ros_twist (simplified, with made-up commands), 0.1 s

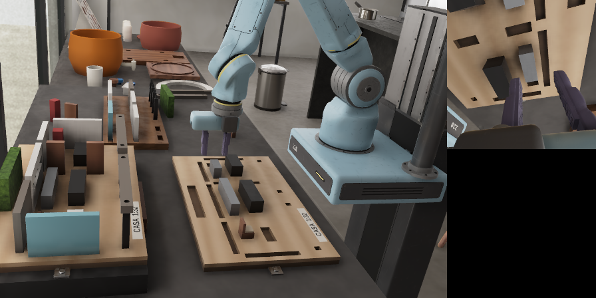R 457 156 79, 0 0 -100, 100 0 0, 37. Base. Camera 717 1113 508, -24 -89 -40, -97 22 11

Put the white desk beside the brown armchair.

twist: {linear: {x: 0.000, y: 0.000, z: 0.000}, angular: {x: 0.00, y: 0.00, z: 0.00}}
gripper: {position: 0.037}
cmd_vel: {linear: {x: 0.000, y: -0.055}, angular: {z: 0.00}}
